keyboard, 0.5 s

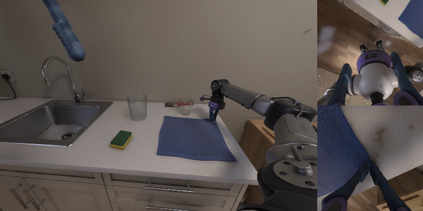R 328 406 649, 0 100 0, 79 0 61, 1. L -147 7 132, 0 100 0, 76 0 64, 100. Camera 423, 0 44 90, 100 0 0

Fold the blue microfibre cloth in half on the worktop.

R> a4 r56 s28 q10
